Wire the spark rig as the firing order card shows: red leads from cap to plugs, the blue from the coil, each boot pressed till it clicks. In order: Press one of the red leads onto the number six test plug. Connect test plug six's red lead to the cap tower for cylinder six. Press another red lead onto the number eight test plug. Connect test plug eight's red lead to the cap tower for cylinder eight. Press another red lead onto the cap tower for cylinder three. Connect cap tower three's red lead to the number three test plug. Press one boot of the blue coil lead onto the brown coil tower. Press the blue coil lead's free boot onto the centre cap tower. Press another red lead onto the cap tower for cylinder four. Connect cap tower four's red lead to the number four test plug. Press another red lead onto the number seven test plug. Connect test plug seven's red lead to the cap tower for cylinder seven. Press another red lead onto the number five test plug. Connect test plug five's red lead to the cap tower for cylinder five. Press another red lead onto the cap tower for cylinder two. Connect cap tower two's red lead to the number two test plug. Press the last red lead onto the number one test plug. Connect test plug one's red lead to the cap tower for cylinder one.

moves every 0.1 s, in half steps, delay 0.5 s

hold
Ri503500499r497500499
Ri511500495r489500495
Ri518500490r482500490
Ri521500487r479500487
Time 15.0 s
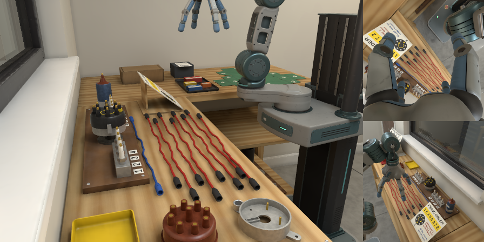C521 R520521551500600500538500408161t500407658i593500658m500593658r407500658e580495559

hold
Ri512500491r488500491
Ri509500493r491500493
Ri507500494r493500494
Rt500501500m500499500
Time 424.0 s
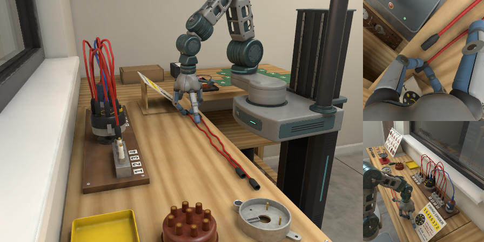C521 R503601542498600507404500473009t500486656i619500642m500515656r380500641e548486565

R500458500i493500505r507500504
R495432494i493500505r508500504
R489416487499506503500i493500504r507500503
R480410476498524510500i492500504r506500503
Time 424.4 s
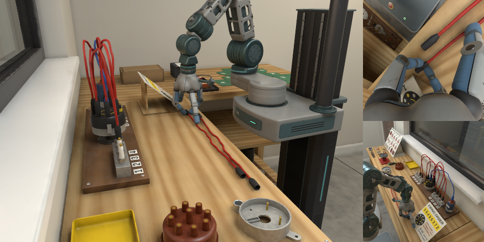C521 R503601542498600507404500473009t500487656i616500645m500514656r388500647e548486565

R475412466497544517500
R475426466496556520500i494500503
R479444470494558520500
R483456473492558520500
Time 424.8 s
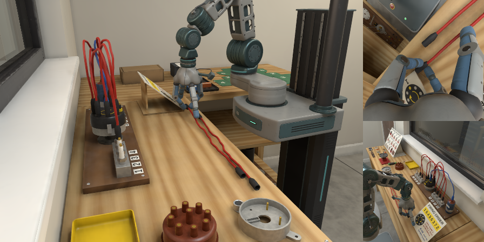C521 R503593541498600507404500473009t500487656i608500650m500515656r397500653e552484568

R482464471489556519500
R484470470486554518500
R484472470486554518500
R484474468485554520500
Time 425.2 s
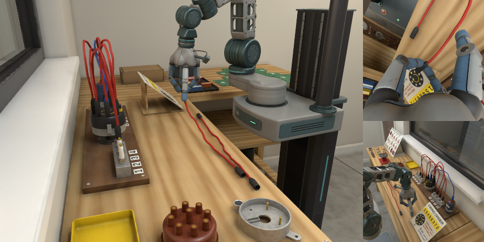C521 R498577536490599506401491495009t500487656i601500654m500515656r402500656e558483572

R483478464482554522500e497500488
R483482464480552523500
R485484463478550524500
R482484458475546527500
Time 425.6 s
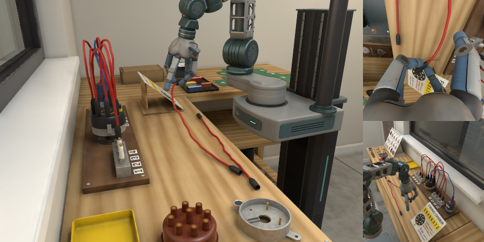C521 R494567529478597505412478542009t500487656i597500656m500514656r403500656e558483572

R482484458472542529500e483500497
R483484455467536533500e472500502
R479484452465530539500e468500498
R480484450466520545500e469500490
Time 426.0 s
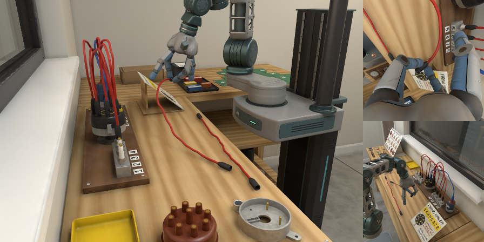C521 R490562522465594505439474575009t500487656i597500656m500514656r403500656e557483570

R479482448468508549500e477500480
R474482446472494549500e490500469
R469484444476486547500e502500457
R458492445485482538500
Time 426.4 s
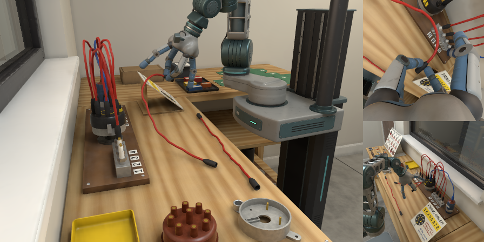C521 R485558513447585500471483594009t500487656i597500656m500515656r403500656e553483569

R446500448494486525500
R435512456500492513500
R429520467
R430524478
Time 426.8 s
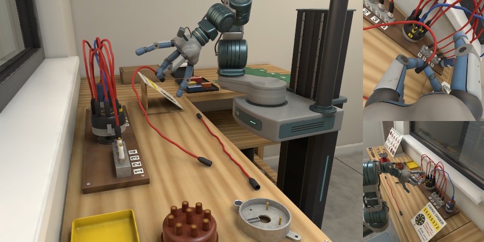C521 R480554502422561486481498598009t500487656i597500656m500515656r403500656e548483565

R430526483
R432526484
R437524484
R447520487
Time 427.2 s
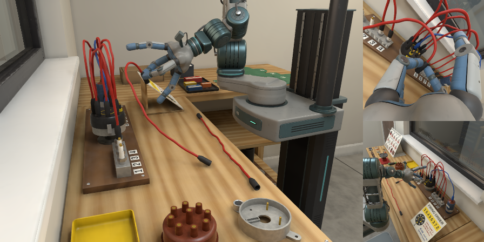C521 R469553490413543475472500596009t500487656i597500656m500514656r403500656e546484553

R459516493
R477510498
hold
hold
